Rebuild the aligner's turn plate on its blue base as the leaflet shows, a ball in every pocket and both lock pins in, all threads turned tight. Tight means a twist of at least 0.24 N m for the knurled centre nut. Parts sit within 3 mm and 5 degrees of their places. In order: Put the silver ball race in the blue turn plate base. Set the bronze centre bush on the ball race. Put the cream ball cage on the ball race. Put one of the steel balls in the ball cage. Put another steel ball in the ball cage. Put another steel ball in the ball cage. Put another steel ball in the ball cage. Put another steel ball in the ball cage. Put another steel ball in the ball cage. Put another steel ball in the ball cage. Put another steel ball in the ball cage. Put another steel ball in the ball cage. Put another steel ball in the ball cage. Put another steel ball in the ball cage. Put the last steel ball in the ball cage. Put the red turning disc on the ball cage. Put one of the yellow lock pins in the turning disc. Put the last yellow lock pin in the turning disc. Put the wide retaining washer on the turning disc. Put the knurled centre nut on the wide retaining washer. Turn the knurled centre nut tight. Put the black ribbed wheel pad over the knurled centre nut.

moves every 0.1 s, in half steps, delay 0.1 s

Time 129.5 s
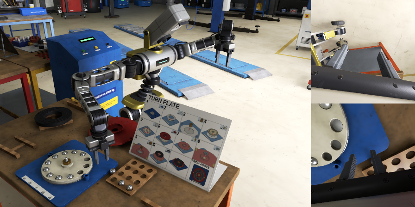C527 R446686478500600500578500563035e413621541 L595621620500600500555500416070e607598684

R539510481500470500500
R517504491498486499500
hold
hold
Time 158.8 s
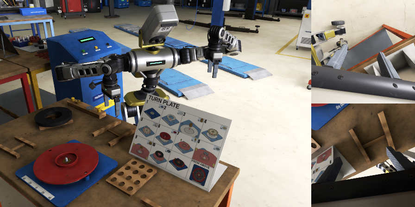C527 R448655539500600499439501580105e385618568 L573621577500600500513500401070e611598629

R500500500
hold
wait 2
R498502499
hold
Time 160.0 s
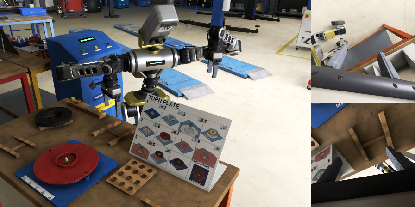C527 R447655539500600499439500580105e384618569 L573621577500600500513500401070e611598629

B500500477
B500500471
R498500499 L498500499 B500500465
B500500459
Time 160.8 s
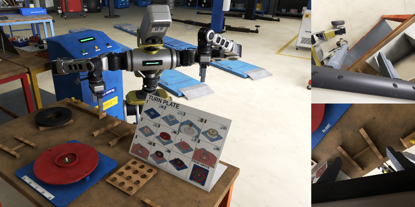C527 R426655550500600499457500590105e370618592 L556621561500600500492500400070e604598604

B500500435
L498500499 B500500431
R500500500500502500500 B500500427
B500500424
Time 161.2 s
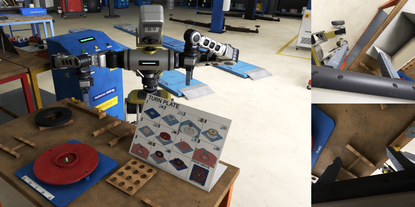C527 R408655564500600499475500597105e362618617 L538621550500600500473500404070e593598583

B500500422
B500500420
B500500417
R499500502 B500500415
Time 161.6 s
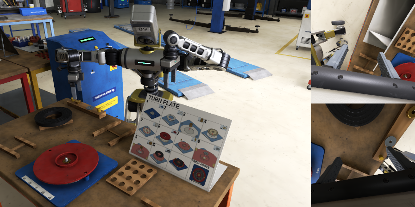C527 R391655585500600499499500600105e358618647 L514621541500600500452500412070e575598561

B500500415
B500500415
B500500414
B500500414
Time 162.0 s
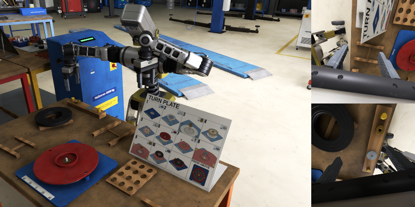C527 R378655613499600500524501597105e362618681 L486621538501600500431500428070e550598542

B500500415
B500500417
B499500418
B499500420
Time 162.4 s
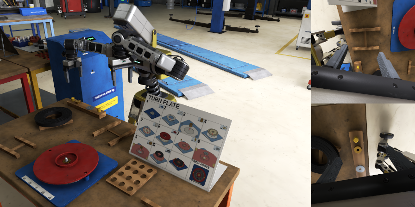C527 R372655642499600500548501588105e375618712 L458621543501600500415500448070e521598530

R500500500 B500500423
B501500426
B500500429
B500500433
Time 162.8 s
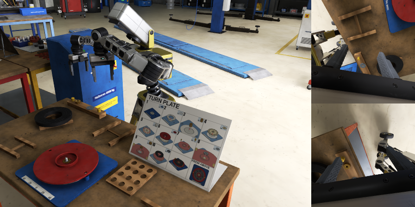C527 R374655670499600500567501574105e393618737 L434621553500600500405500469070e493598526

B500500437
B500500441
B500500446
B500500451
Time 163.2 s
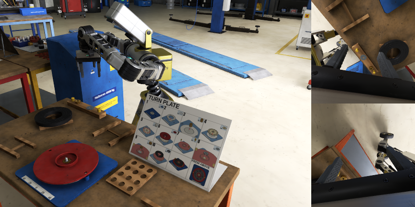C527 R381655691499600500580500560105e412618754 L417621566500600500401500488070e469598527

L501500498 B500500457
R499500497 L501500498 B500500462
B500500468
B500500473
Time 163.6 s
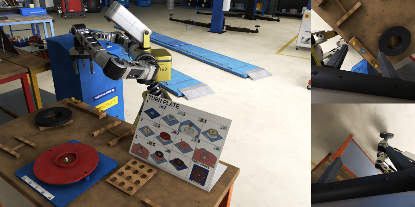C527 R387655705499600500588501548105e426618763 L407621576500600500400500501070e453598531

B500500479
B500500486
R498500499 L501500498 B500500492
hold
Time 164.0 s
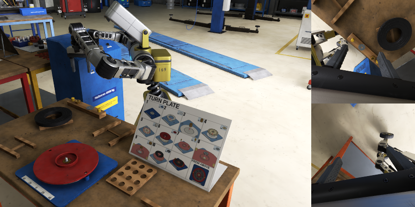C527 R391655712499600500591500542105e434618767 L402621581500600500400500508070e445598534

R500500500500498500500
hold
hold
L504516505500500500470e507498495
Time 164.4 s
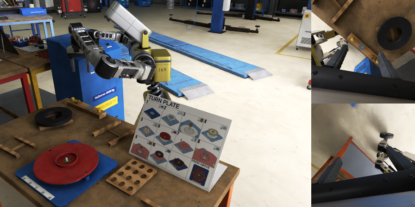C527 R391655712499600500590500543105e434618767 L402621582500600500400500508070e445598534

L510538510e517494491
L516570521e521498487
L524596527e513518485
L528612532e503534486
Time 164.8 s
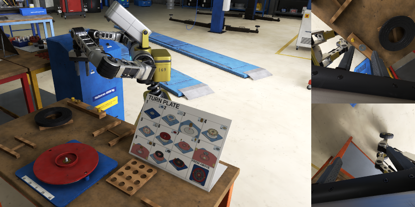C527 R392655712499600500590500543105e434618768 L404629584500600499400500508040e448598532

L529620535e494542490
L530624536e489544496
L530622536e485550498
L529616535e480554502
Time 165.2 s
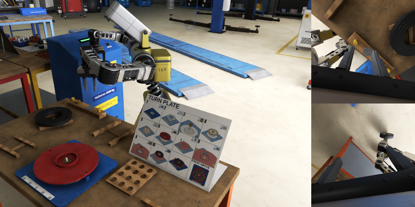C527 R391655712499600500590501543105e434618768 L410655591500600499400500508040e447606530

L526606531
L519580523
L513550514
L505522507
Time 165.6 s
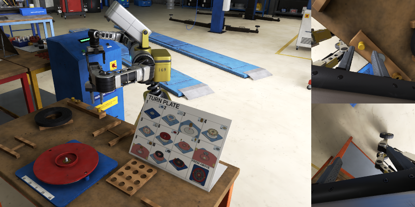C527 R391655712499600500590501543105e434618768 L416677598500600499400500508040e443616531

hold
hold
hold
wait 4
L500518500
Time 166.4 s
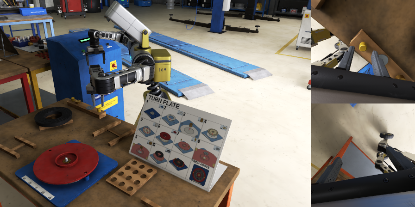C527 R391655712499600500590500543105e434618768 L416680599500600500400500508040e442618532

L500536500
L500542500
L500538500
L500522500
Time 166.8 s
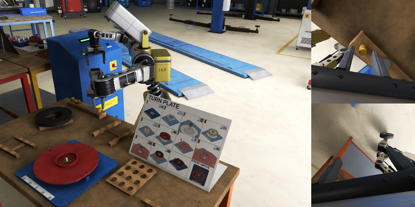C527 R391655712499600500590500543105e434618768 L416687599500600500400500508040e441622532

hold
hold
L500500500500500500460
hold
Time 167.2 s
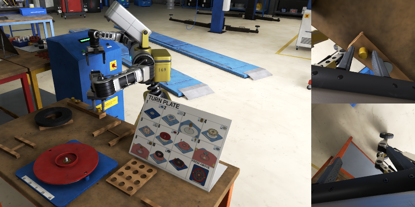C527 R391655712499600500590501543105e434618768 L416689599500600500400500508040e441622532

hold
hold
L500496500
L500472500
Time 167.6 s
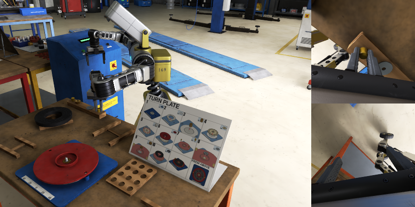C527 R391655712499600500590500543105e434618768 L416689599500600500400500508018e441622532

L500444500
L500424500
L500418500
L500436500
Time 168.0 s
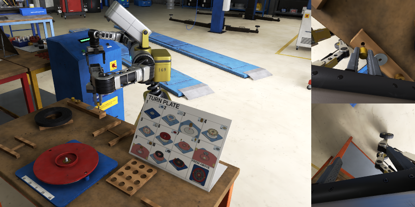C527 R391655712499600500590500543105e434618768 L416676599500600500400500508018e442618532

L500460500e503476499
L500480500e502482501
hold
hold
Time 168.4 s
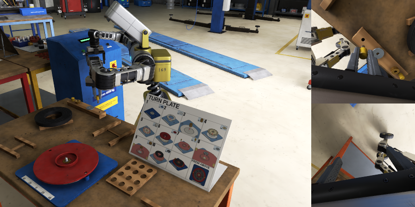C527 R391655712499600500590500543105e434619767 L416668599500600500400500508018e443612532

hold
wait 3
L500502500
hold
hold
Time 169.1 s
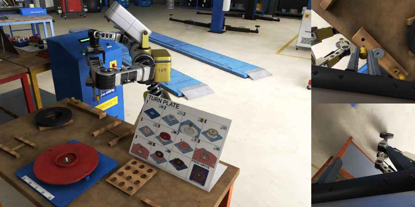C527 R391655712499600500590501543105e434619767 L416669599500600500400500508018e443612532

hold
B500500496
B500500484
B500500468
R501500503 B500500452
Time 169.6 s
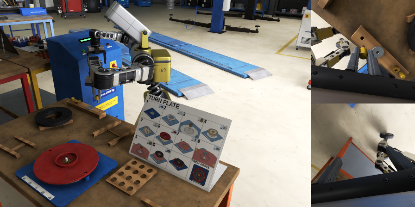C527 R395655717499600500592500538105e440619770 L414669602500600500401500513018e437612534

L501500503 B500500440
B500500434
R502500501 L499500502 B500500433
B499500436
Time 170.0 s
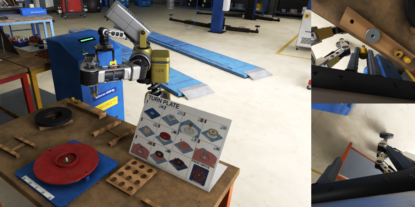C527 R407655732499600500597501523105e458619776 L408669615500600500404500529018e422612543

R500500500 B499500444
B500500457
R498500499 B500500473
L499500497
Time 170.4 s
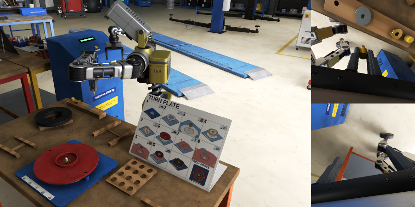C527 R421655743499600500600501508105e480619779 L404669628500600499410500543018e405612556

R499500497
hold
hold
R499500502
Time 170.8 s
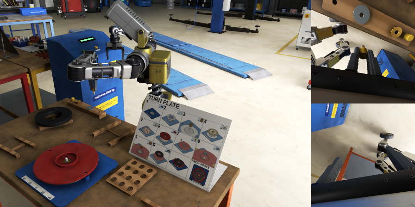C527 R422655743499600500600501507105e482619779 L404669629500600500410500544018e404612557

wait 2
L499500497
L498500483500498500500
L494500462500496500500
L487502426500494500500
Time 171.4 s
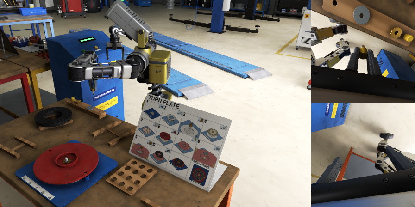C527 R422655744500600500600500507105e482619779 L403669627500600499410500543018e405612555

L481502397500490500500
L480502378500488500500
L479502371498488499500
L478502370498488499500
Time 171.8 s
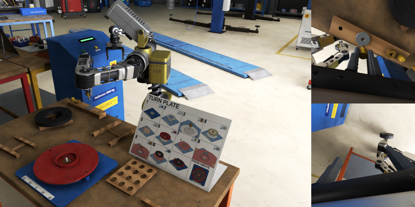C527 R422655744499600500600501507105e482619779 L400669607500600500407500537018e420616538

L478502370497488501500
L478502370499488502500
L476502369499488502500
L476502369498486499500
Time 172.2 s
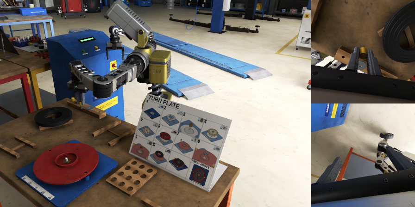C527 R422655744499600500600501507105e482619779 L394670576500600500404500528018e447621524

L476502369498486499500
L476502369497488501500e545508494
L478502370499488502500e530508496
L476502369500488500500e516506500
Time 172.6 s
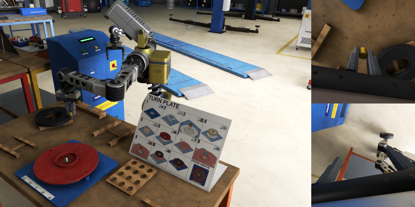C527 R422655744499600500600500507105e482619779 L390670547500600500402500518018e457622522

L476502369498488499500e499500502
L475502371497488501500e486498504
L474502372497488501500e476496505
L474504372497488501500
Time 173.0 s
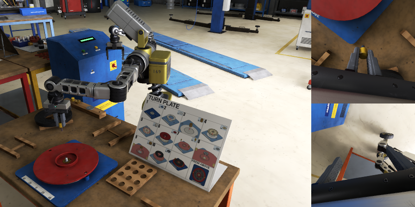C527 R422655744499600500600501507105e482619779 L385671519501600500400501509018e455622522

L475508382497488501500
L482522418497492501500
L488534456499496502500
L491526483
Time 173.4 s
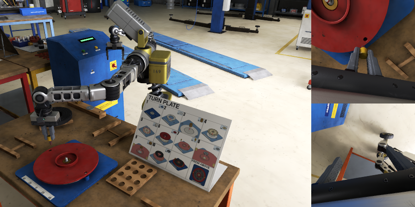C527 R422655744499600500600501507105e482619779 L382673499501600500400501502018e449621524

L496510495
hold
L499500502
hold
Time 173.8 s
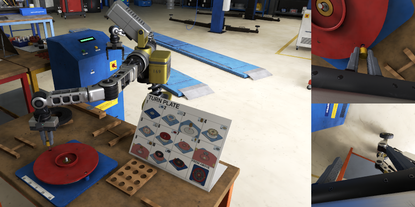C527 R422655744499600500600500507105e482619779 L381677497500600500400500502018e447621524

hold
L499502502
L498504503
L498508503
L499510502
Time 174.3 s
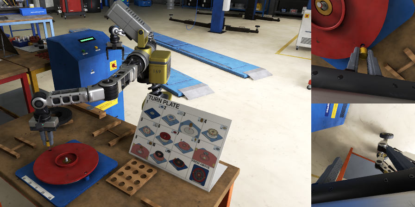C527 R422655744499600500600500507105e482619779 L380678497500600500400500502018e447621524

L500510500
L500508500
L498508499
L498508499
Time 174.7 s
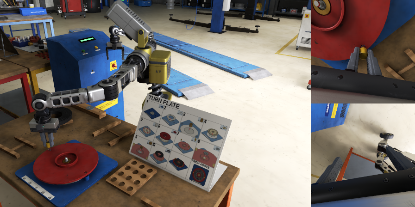C527 R422655744499600500600501507105e482619779 L380679497500600500400500502018e447621524

L498510499
L500512500
L500512500
L500510500
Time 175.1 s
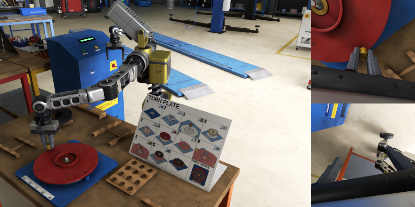C527 R422655744499600500600500507105e482619779 L380682497500600500400500502018e447621524

L500510500
L500510500
L500508500
hold
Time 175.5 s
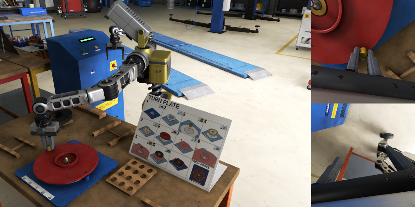C527 R422655744499600500600501507105e482619779 L380684497500600499400500502018e447622524

hold
hold
L499500502500500500522
hold
hold
